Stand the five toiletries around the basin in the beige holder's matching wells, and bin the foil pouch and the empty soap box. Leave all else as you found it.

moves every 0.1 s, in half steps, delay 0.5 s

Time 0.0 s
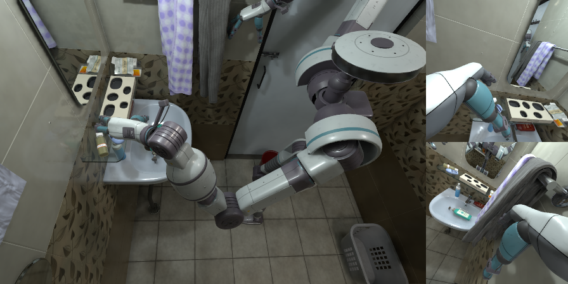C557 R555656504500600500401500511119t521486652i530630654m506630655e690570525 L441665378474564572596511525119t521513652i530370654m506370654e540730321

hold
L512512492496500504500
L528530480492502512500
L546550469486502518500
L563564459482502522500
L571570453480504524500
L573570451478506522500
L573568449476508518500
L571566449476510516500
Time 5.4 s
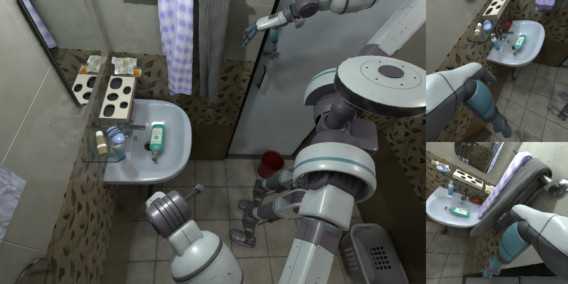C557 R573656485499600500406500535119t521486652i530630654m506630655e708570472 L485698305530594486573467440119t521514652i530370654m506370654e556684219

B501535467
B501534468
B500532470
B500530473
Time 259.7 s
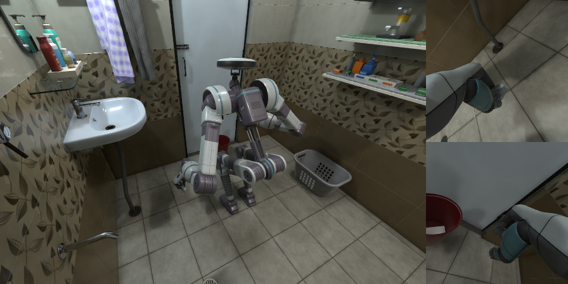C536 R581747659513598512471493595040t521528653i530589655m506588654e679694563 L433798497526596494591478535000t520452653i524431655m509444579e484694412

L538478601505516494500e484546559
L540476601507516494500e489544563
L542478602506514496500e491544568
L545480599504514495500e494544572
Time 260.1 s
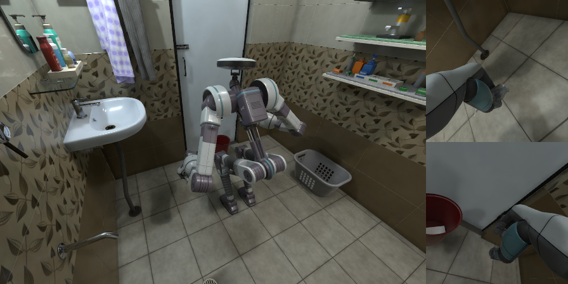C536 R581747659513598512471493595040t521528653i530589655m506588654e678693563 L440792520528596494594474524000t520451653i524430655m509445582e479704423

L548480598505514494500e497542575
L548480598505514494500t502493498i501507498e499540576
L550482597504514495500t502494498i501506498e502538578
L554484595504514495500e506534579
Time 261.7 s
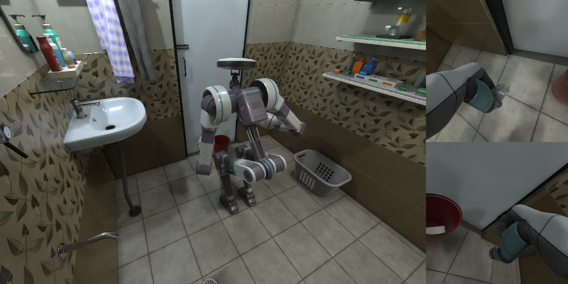C536 R581747659513598512471493595040t521528653i530589655m506588654e679694563 L484777604537592492590462479000t520452653i525431655m509445581e478732491

L567490585504512495500e520490588
L568490588505512494500e535492582
L568492588505512494500e538488581
L567504585504512495500e540486577
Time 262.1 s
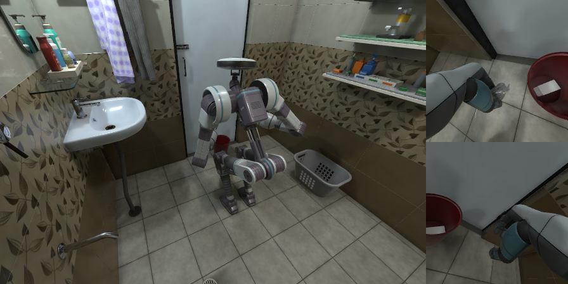C536 R581747659513598512471493595040t521528653i530589655m506588654e679694563 L499775623539592490586460470000t521452654i525431656m509444579e470730513

L564520582506512496500e541484569
L553552568506510496500e536486551
L537580550503506497500e531490534
L519600526e519496517
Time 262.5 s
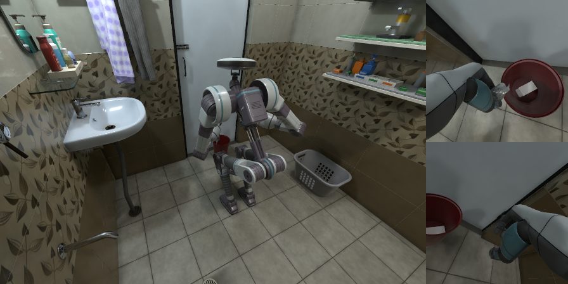C536 R581747659513598512471493595040t521528653i530589655m506588654e679694563 L514773642541591489582458461000t521452654i524431655m509444579e476728532

L509610509503500499500e492494512
L502612501e490496508
L496612498e492492514
L499608497e491488520
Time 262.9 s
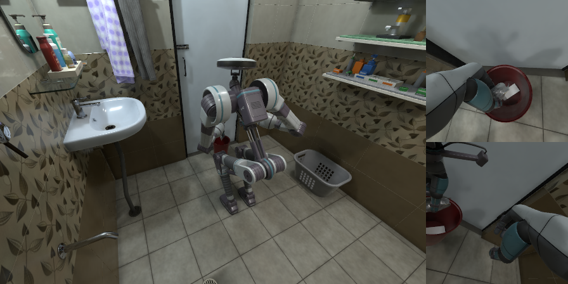C536 R581747659513598512471493595040t521528653i530589655m506588654e679694563 L526780658542590487577457453000t521452654i524431655m509444579e484724545

L498600499e487482534
L499588497e487480538
L497576497e492478538
L497562497e499480532
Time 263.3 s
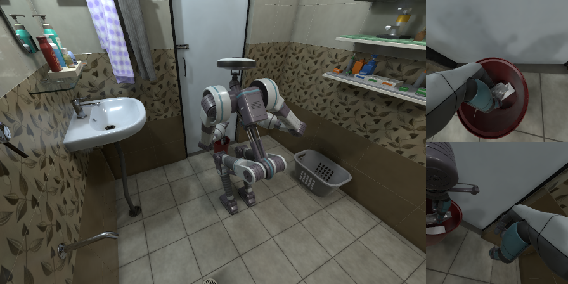C536 R581747659513598512471493595040t521528653i530589655m506588654e679694563 L528803661542590486576457452000t521452654i524431655m509444579e483723549

L496548498e506484527
L496528498e504492515
hold
Li502510497
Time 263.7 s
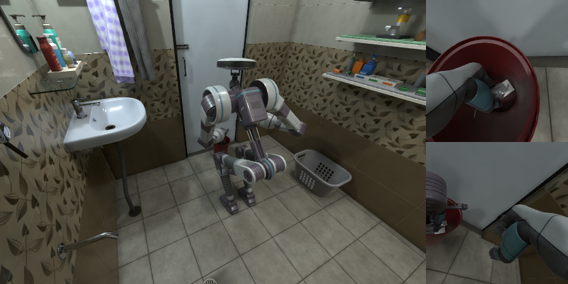C536 R581747659513598512471493595040t521528653i530589655m506588654e679694563 L528824661542590487576457452000t521452654i524431655m509444579e482718558

Lt501493498i501507498
L500500500t501494498i501506498m500501502
Lm500501503
Lm500501504
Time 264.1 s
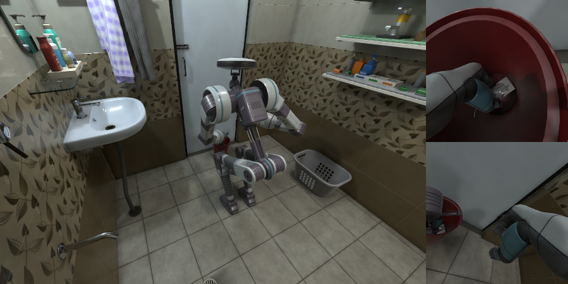C536 R581747659513598512471493595040t521528653i530589655m506588654e679694563 L528832660543590487577457452000t521452654i524431655m509444579e483716562

hold
hold
Lm500500501
hold
hold
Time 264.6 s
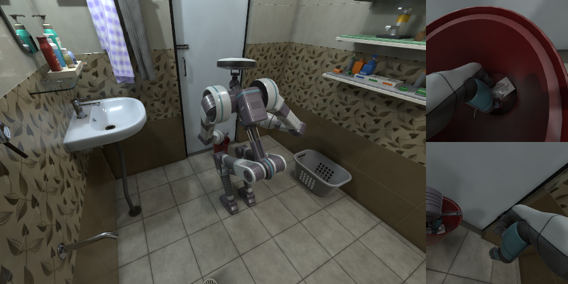C536 R581747659513598512471493595040t521528653i530589655m506588654e679694563 L528832660543590488577457452000t521452653i524431655m509445581e483716562

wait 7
Lt501497499i501503499m500500501
Lt501509501i499492501m500500504
Lt500524500i497477500m500500507
Lt500529500i497472499m500500507
Lm500500503
Lm500500503
hold
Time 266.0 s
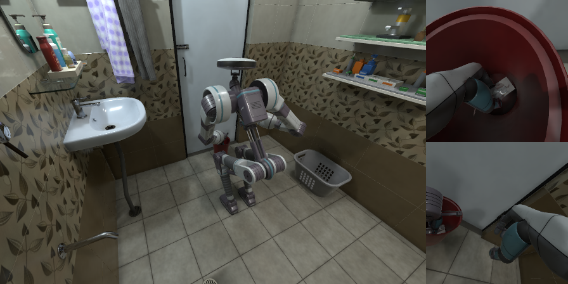C536 R581747659513598512471493595040t521528653i530589655m506588654e679694563 L528832660543590488577457452000t521452653i525431655m509445584e483716562

hold
Lt500501500
hold
hold
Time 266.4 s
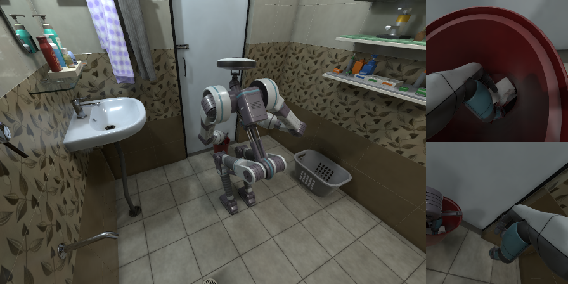C536 R581747659513598512471493595040t521528653i530589655m506588654e679694563 L528832660543590488577457452035t521480653i522403654m509446591e483716562

hold
hold
hold
hold
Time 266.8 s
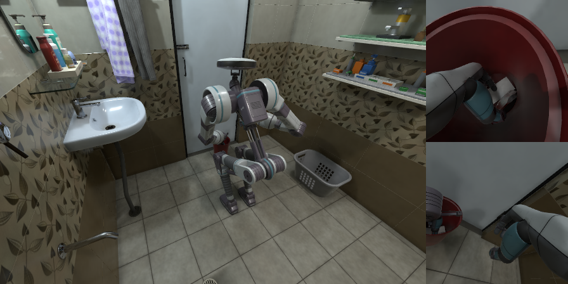C536 R581747659513598512471493595040t521528653i530589655m506588654e679694563 L528832660543590488577457452038t521482653i522402654m509446593e483716562

hold
hold
hold
hold
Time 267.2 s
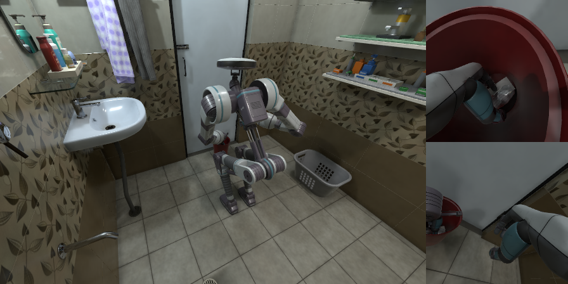C536 R581747659513598512471493595040t521528653i530589655m506588654e679694563 L528832660543590488577457452038t521482653i522402654m509446593e483716562

hold
L500488500e486496502
L500464500e459490503
L499438502e444490499
L498416499e442494492
L500400500e444494488
L500396500e449490492
L500396500e455488497
L499396502e460486502
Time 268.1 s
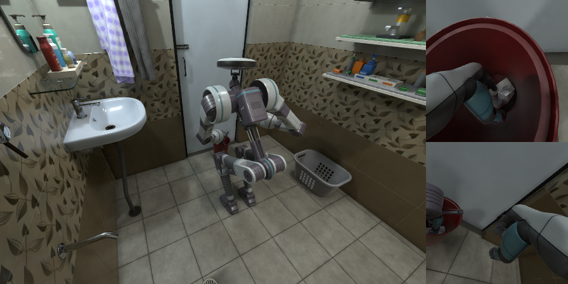C536 R581747659513598512471493595040t521528653i530589655m506588654e679694563 L528825660542590488577457452038t521482653i522402654m509446593e475715562

L498396499e463484505
L497396497e464484506
L491396491e462484501
L483400479e457486494
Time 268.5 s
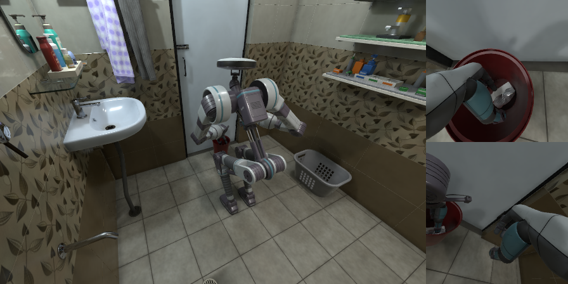C536 R581747659513598512471493595040t521528653i530589655m506588654e679694563 L528803660542590489577458452038t521482653i522402654m509446593e464713560

L472410465e448488483
L461422450498502499500e441490469
L452432441e436490458
L446440434e434490452
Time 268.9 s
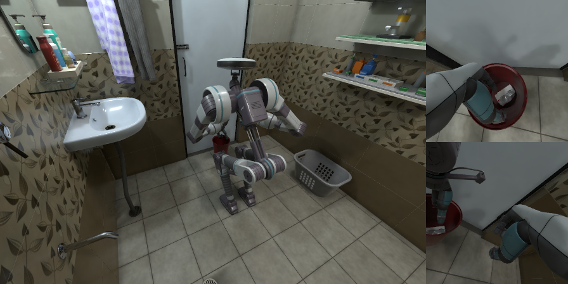C536 R581747659513598512471493595040t521528653i530589655m506588654e679694563 L527780659543590489577458452038t521482653i522402654m509446593e456710560

L448446435e438490452
L454452442e447488456
L461460450e456488462
L470468460
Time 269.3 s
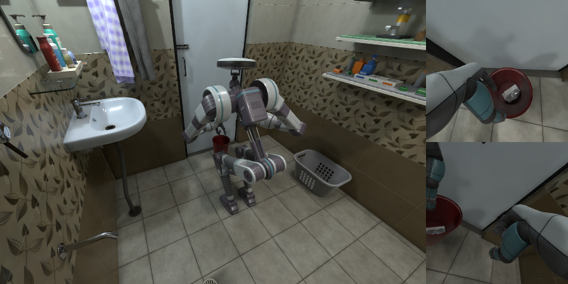C536 R581747659513598512471493595040t521528653i530589655m506588654e679693563 L519763649542590489577458452038t521482653i522402654m509446593e444708554

L478478475
hold
hold
L500500500
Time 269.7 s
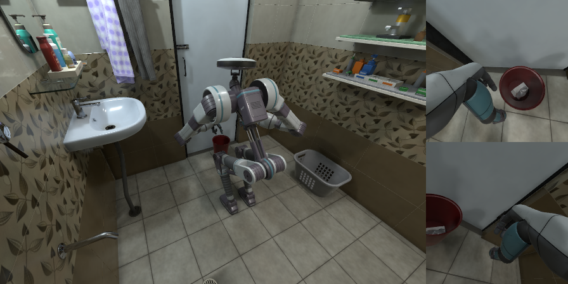C536 R581747659513598512471493595040t521528653i530589655m506588654e679693563 L510752636543590489577458452038t521482653i522402654m509446593e432705544

hold
hold
hold
hold
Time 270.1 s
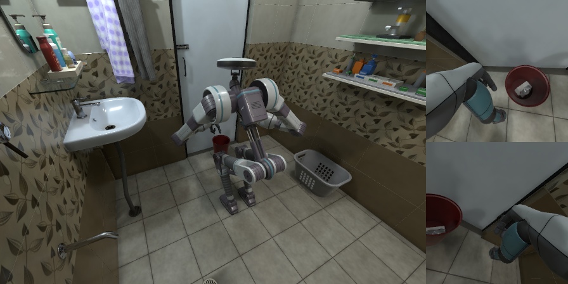C536 R581747659513598512471493595040t521528653i530589655m506588654e679694563 L507749633543590488576457452038t521482653i522402654m509446593e429705541

hold
hold
hold
hold
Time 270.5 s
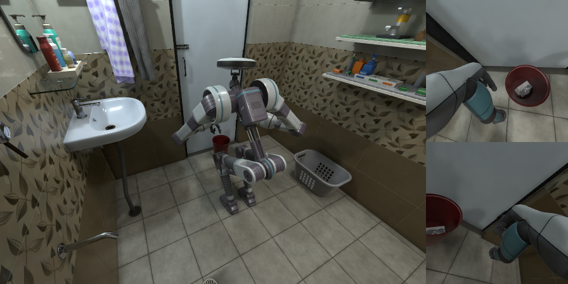C536 R581747659513598512471493595040t521528653i530589655m506588654e679694563 L507749633543590488576457452038t521482653i522402654m509446593e429705541

hold
hold
hold
hold
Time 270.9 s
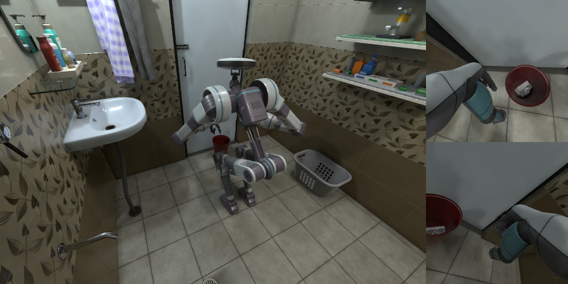C536 R581747659513598512471493595040t521528653i530589655m506588654e679694563 L507749633543590488576457452038t521482653i522402654m509446593e429705541

done
